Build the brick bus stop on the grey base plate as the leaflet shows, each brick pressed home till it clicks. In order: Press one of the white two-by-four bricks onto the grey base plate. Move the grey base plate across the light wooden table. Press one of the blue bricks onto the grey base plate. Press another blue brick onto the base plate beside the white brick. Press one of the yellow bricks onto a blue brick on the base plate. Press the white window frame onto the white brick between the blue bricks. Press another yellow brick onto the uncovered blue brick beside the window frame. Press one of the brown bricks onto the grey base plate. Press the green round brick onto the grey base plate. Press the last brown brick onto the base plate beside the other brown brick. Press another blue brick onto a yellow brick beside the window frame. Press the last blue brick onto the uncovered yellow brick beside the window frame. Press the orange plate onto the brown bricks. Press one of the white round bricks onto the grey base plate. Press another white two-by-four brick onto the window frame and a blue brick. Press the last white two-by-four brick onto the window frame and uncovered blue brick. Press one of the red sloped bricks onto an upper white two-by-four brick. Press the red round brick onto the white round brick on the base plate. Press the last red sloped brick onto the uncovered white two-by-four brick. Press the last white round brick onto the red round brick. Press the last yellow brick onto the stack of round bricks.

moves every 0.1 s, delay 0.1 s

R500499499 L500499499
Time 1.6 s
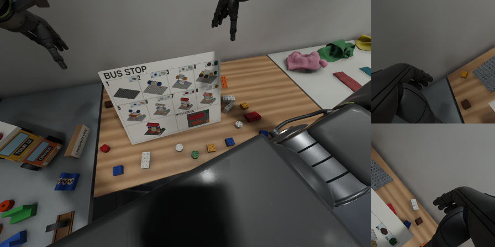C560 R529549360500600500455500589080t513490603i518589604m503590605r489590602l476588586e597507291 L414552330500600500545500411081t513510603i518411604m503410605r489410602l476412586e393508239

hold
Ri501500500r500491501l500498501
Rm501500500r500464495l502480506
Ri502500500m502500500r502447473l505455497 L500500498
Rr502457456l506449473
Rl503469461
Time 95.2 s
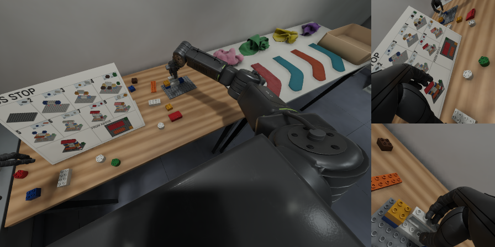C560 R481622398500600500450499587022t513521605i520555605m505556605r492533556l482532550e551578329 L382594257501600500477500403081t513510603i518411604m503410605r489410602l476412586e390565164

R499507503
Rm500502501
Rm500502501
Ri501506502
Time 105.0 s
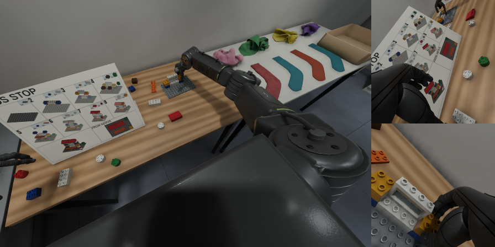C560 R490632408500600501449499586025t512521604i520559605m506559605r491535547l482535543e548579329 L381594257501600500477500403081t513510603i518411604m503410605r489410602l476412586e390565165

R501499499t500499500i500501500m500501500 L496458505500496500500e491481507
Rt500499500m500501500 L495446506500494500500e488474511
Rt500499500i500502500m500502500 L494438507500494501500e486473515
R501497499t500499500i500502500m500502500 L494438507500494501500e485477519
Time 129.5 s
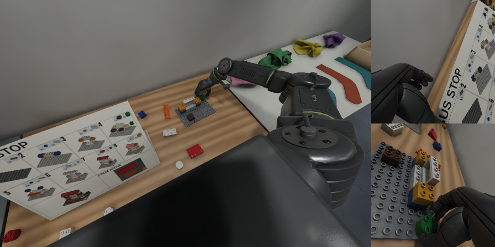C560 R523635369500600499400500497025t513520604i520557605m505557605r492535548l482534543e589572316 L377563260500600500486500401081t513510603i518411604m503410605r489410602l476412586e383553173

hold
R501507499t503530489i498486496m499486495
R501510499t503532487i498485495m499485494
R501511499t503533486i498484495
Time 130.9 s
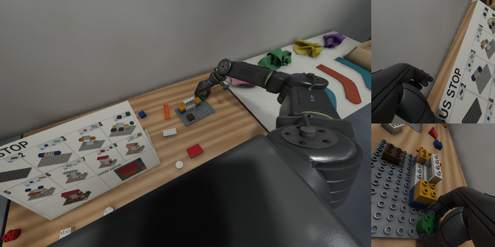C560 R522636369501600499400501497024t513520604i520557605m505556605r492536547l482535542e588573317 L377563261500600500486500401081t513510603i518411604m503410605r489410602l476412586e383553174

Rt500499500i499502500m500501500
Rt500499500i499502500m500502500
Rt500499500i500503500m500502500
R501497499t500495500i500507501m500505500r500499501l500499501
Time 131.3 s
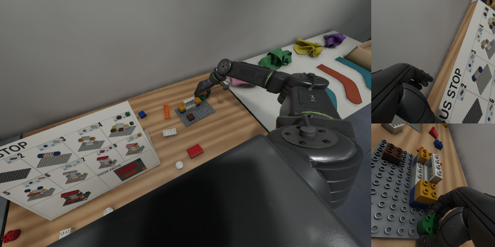C560 R523636369501600499400501497029t512517604i519558605m504559605r492536547l482535542e588572316 L377562260500600500486500401081t513510603i518411604m503410605r489410602l476412586e383553173

R501488499t500492500i500512501m500510500r500498503l501498502
R501477499500501500500t501494500i500513500m501508500r500499505l500499503
R502463497500505501500t501498500i500505500m501504500l501498504
R505451494500509501500i501499500r500500502l500499505
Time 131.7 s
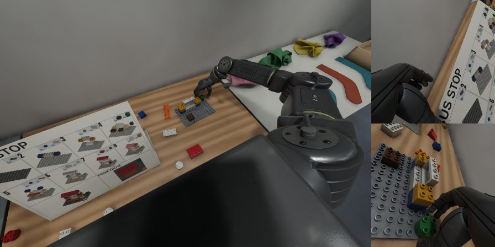C560 R523632369501600499400501497046t512511604i519571605m505568605r492534550l482534545e589571316 L378562260500600500486500401081t513510603i518411604m503410605r489410602l476412586e383553173

R513445485500513500500i500496500r500500503
R521444476500515500500
R529449467500516500500i500499500r500500503
R534455460500516501500l501500501
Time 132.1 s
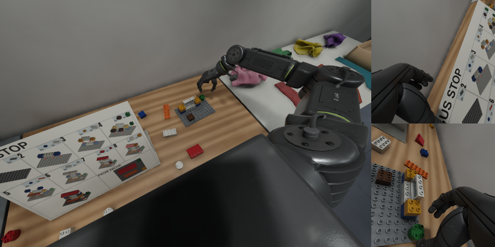C560 R527616364501600499401501511044t513511604i520568605m505568605r492534554l482533549e597563311 L378562260500600500486500401081t513510603i518411604m503410605r489410602l476412586e383553173

R538460455500516500500
R539463454500516500500
R537465455500516500500e530461442
R534468459500514501500e524465442
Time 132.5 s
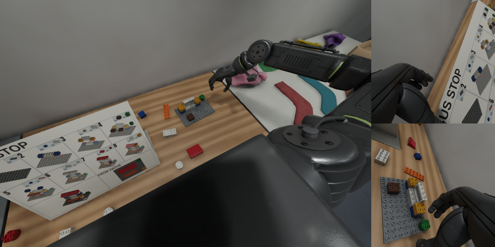C560 R538603351501600500404500528044t513511604i520568605m505568605r492534555l482533550e610550296 L377562260500600500486500401081t513510603i518411604m503410605r489410602l476412586e382553173

R528474466499511501500
R523480473499507501500
R515488483499504500500
hold
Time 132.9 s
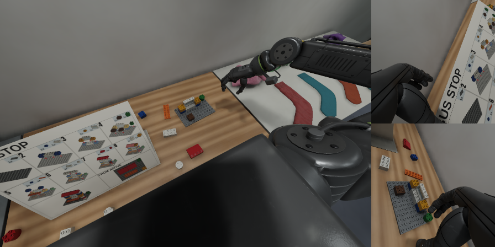C560 R547595341500600500408500539044t513511604i520568605m505568605r492534555l482533550e617541280 L377563261500600500486500401081t513510603i518411604m503410605r489410602l476412586e382553173

hold
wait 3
Lr500501500
Li501500500m501500500r500517501l501507503
Li502500500r501544489l503531505
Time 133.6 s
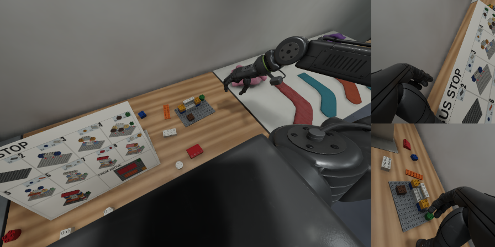C560 R548594340500600500408500540044t513511604i520568605m505568605r492534555l482533550e618539277 L377563261500600500486500401081t513510603i518411604m503410605r489410602l476412586e382553173

Lm502500500r502553464l506551488
Lr502536457l505545464
Ll505522461
Ll501503477
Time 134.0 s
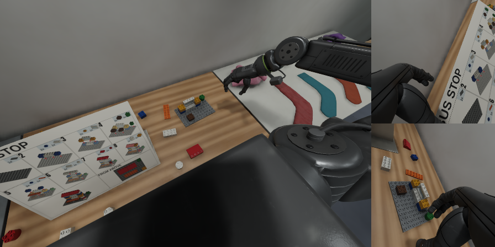C560 R548594340500600500408500540044t513511604i520568605m505568605r492534555l482533550e618539277 L377563261500600500486500401081t513510603i520411604m505410605r491463579l479457584e382553173

Ll499498494
L499501499t500498501i500505501m500503500r500499496l500499497
L492506501500498500500t500492501i500511501m500508500l500500498
L483514503500495500500t500489501i500514501m500512500
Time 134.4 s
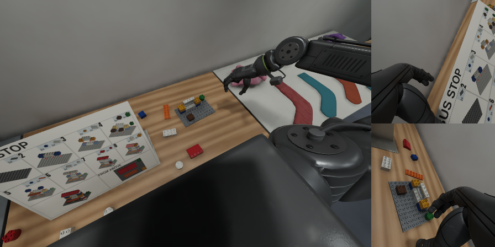C560 R548594340500600500408500540044t513511604i520568605m505568605r492534555l482533550e618539277 L377563261500600500486500401081t513510603i520412605m505411605r492467558l482467551e382553173

L470524507500491500500t500487500i500512500m500512500
L460532509500488500500t500488500i500511500m500512500
L451538511500486501500t500494500i500504500m500510500
L447542512500485501500t500493500i500504500m500505500
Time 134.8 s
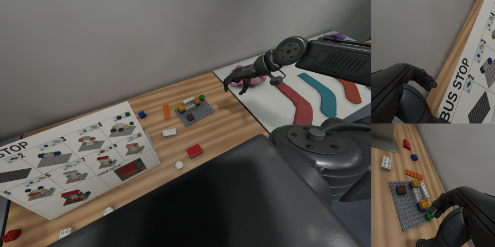C560 R548594340500600500408500540044t513511604i520568605m505568605r492534555l482533550e618539277 L370569263501600500494500400056t513496604i520429606m505426605r492466556l482467550e382553173

L445544512500484501500i500501500m500501500
L444545512500484501500t500487499i500506499m500504499r500500498l500500499
L443545512500484501500t500499500i500501500m500501500r500500499l500500501
L443546513501484502500m500501500r500500501l500500501
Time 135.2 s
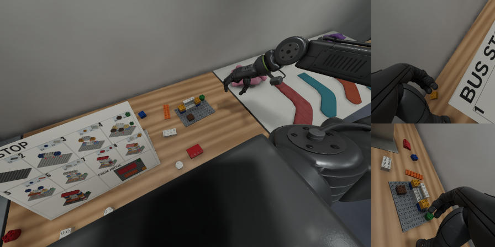C560 R548594340500600500408500540044t513511604i520568605m505568605r492534555l482533550e618539277 L353582267501600500510499401043t513487604i520433605m505431605r492466555l482467550e381552176

L445548512501483502500r500500501
L449551511500483502500
L458557509500483502500
L468562507500484501500
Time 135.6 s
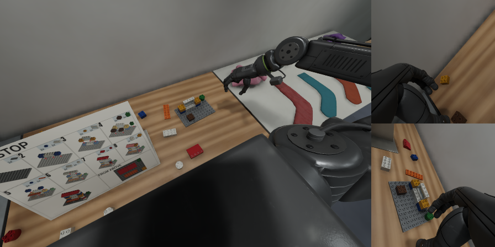C560 R548594340500600500408500540044t513511604i520568605m505568605r492534555l482533550e618539277 L337595270501600500525500403043t513489604i520433606m505432605r492466556l482467551e377550184

L481564504501484501500
L490562501501486501500
L497553500501489501500e496505515
L500541499500492501500
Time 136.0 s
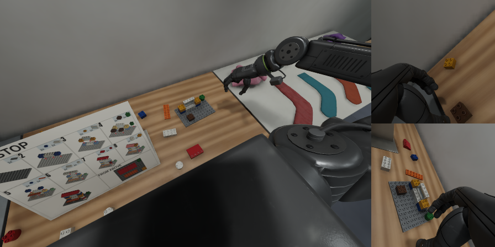C560 R548594340500600500408500540044t513511604i520568605m505568605r492534555l482533550e618539276 L327615272501600500542499409044t513489604i520433606m505432605r492466556l482467551e375552192

L501525500
L500513499
hold
hold
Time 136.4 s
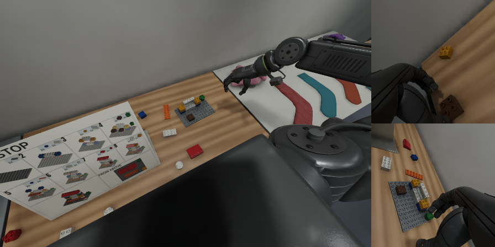C560 R548594340500600500408500540044t513511604i520568605m505568605r492534555l482533550e618539276 L327628273500600500550500413044t513489604i520433606m505432605r492466556l482467551e375553195

hold
L501499500
hold
L501500500
L501509500
L501518500
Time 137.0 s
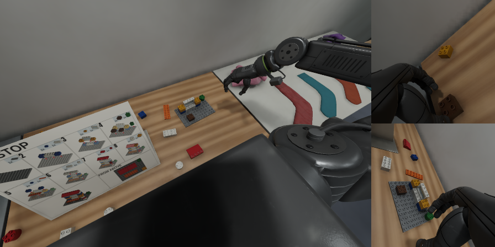C560 R548594340500600500408500540044t513511604i520568605m505568605r492534555l482533550e618539277 L327628273500600500550500413044t513489604i520433606m505432605r492466556l482467551e374553196

L501524500
L501524500
L500517500
hold
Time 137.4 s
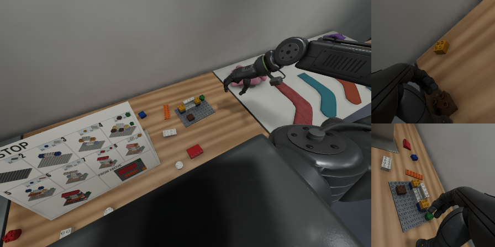C560 R548594340500600500408500540044t513511604i520568605m505568605r492534555l482533550e618539277 L327635273500600500550500413044t513489604i520433606m505432605r492466556l482467551e374555198

hold
L501501499
hold
hold
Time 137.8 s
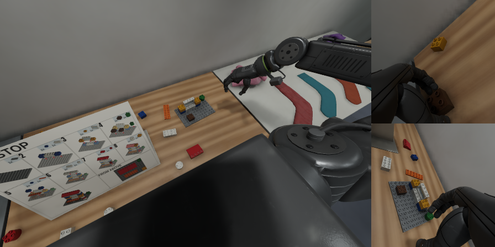C560 R548594340500600500408500540044t513511604i520568605m505568605r492534555l482533550e618539277 L327637273500600500550500413044t513489604i520433606m505432605r492466556l482467551e374556200

Lt500497500i500503500m500503500
Lt500491500i500509500m500508500
Lt500488500i500512500m500512500
Lt500489500i500506500m500511500
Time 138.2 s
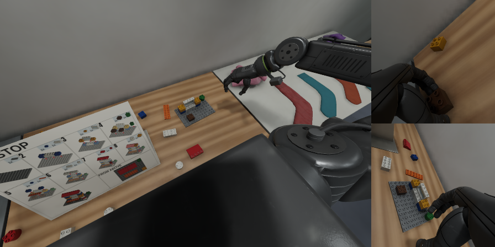C560 R548594340500600500408500540044t513511604i520568605m505568605r492534555l482533550e618539277 L327638273500600500550500413038t513486604i520436606m505436605r492466556l482467551e374556200

Lt500501500i500501500m500502500
Lt501491497i500505498m500503498r500500499l500500499
Lt502481494i499510497m499507496r500500497l500500498
Lt502473491i499513496m499511495l501500498
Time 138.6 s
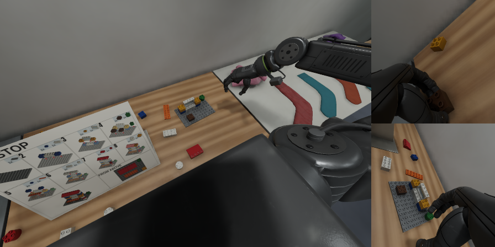C560 R548594340500600500408500540044t513511604i520568605m505568605r492534555l482533550e618539277 L327637273500600500550500413029t513483605i520442606m506441605r492466555l482467550e374556200

L501497499t502475492l501500498
L502489498i498514496m500511496r500500498l501500498
L503478495r500500498l500500498
L506466487r500500498l500500498
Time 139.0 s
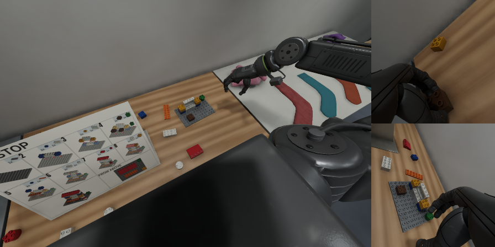C560 R548594340500600500408500540044t513511604i520568605m505568605r492534555l482533550e618539277 L327637273500600500550500413026t513481604i520442605m505442605r492466553l483467548e374556199

L510456479
L514450471r500500498l500500498
L517446465
L519445462e523505445
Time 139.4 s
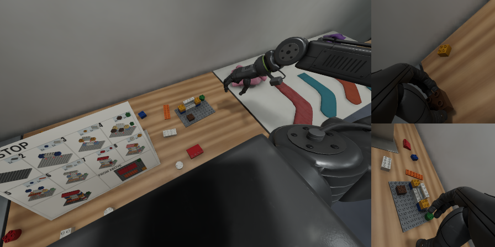C560 R548594339500600500408500540044t513511604i520568605m505568605r492534555l482533550e618539276 L329625268500600500550500413026t513481604i520442605m505442605r492467550l482467546e376553188

L520444460500500500500r500499498l500499498e525511449
L520444460
L520445460
L519448462
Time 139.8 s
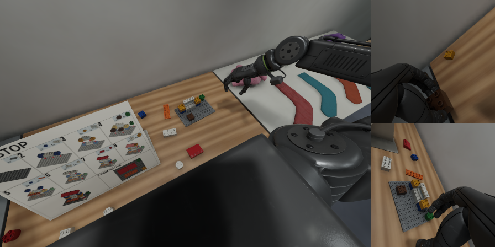C560 R548594340500600500408500540044t513511604i520568605m505568605r492534555l482533550e618539277 L335607256499600500550501413026t513481604i520442605m505442605r492466548l482466543e384554172

L518452465r499499499l500499500
L515460471
L511469478
L507480486
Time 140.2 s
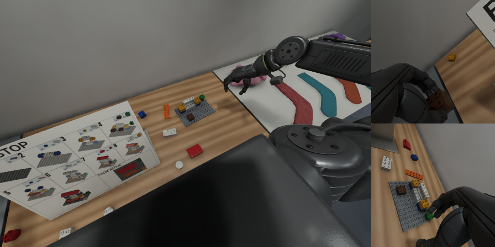C560 R548594340500600500408500540044t513511604i520568605m505568605r492534555l482533550e618539277 L340592245499600500550501413026t513481604i520442605m505442605r491465547l482465543e390557162

hold
hold
hold
hold
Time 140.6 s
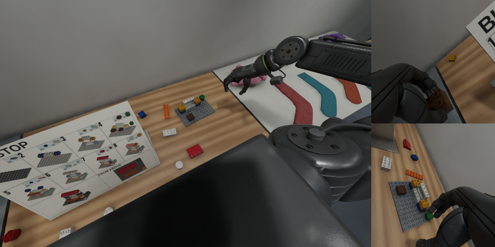C560 R548594340500600500408500540044t513511604i520568605m505568605r492534555l482533550e618539277 L342587242500600500550500413026t513481604i520442605m505442605r491465547l482465543e392558160

B499499500
B495493500
B488481501
B479468501
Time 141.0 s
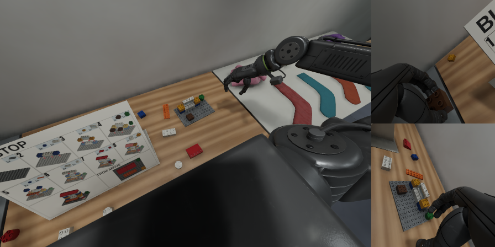C560 R549594340501600500408501540044t513511604i520568605m505568605r492534555l482533550e618539277 L343588242500600500550500413026t513481604i520442605m505442605r491465547l482465543e393558160

B473458502
B470453502
L502499499 B471455502
B475461501
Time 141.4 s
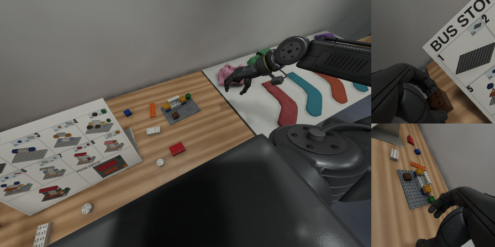C560 R548594340500600500408500540044t513511604i520568605m505568605r492534555l482533550e614539277 L342586242499600500550500413026t513481604i520442605m505442605r491465547l482465543e389558160

B482472501
B490485501
hold
hold
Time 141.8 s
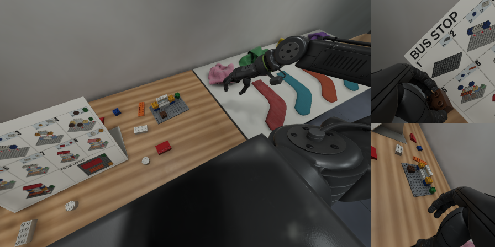C560 R547594340500600500408500540044t513511604i520568605m505568605r492534555l482533550e616539277 L341586241499600500550500413026t513481604i520442605m505442605r491465547l482465543e390558160

hold
hold
hold
hold
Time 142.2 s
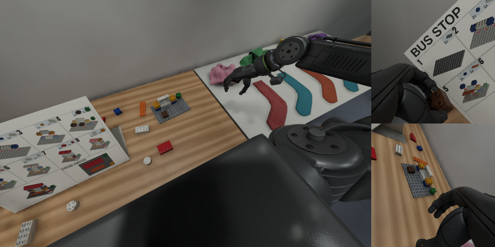C560 R548594340500600500408500540044t513511604i520568605m505568605r492534555l482533550e618539277 L342587242500600500550500413026t513481604i520442605m505442605r491465547l482465543e393558160

hold
hold
L501489500500502500500
L506478503500505500500
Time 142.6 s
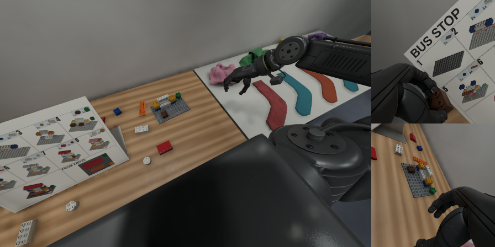C560 R548594340500600500408500540044t513511604i520568605m505568605r492534555l482533550e618539277 L342587242500600500550500413026t513481604i520442605m505442605r491465547l482465543e392558160

L518471512500509500500
L532472522500512500500
L546479531500514500500
L555488537500515500500
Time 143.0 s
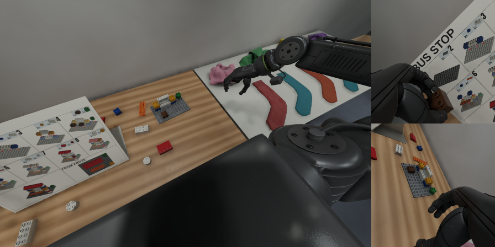C560 R548594340500600500408500540044t513511604i520568605m505568605r492534555l482533550e618539277 L348579246500600500541500409026t513481604i520442605m505442605r491465547l482465543e391557162

L560495540500516500500
L562498542500517499500
L562500542500517499500
L562500542500517499500
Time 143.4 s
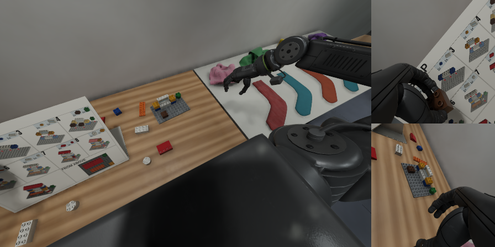C560 R548594340500600500408500540044t513511604i520568605m505568605r492534555l482533550e618539277 L366577259499600500525500403026t513481604i520442605m505442605r491465547l482465543e387554166

L563500542500517499500
L563500542501517499500
L563500542501516499500
L563500542501516499500
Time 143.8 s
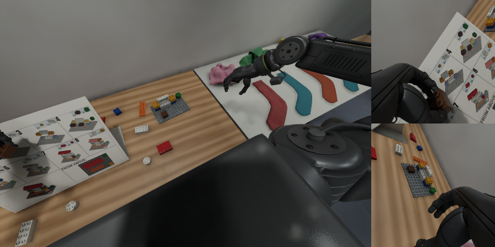C560 R548594340500600500408500540044t513511604i520568605m505568605r492534555l482533550e618539277 L386577272499600499507499400026t513481604i520442605m505442605r491465547l482465543e381550175

L563500543501516499500
L563500543501517500500e485484562
L563500542500517500500
L563499542500517500500
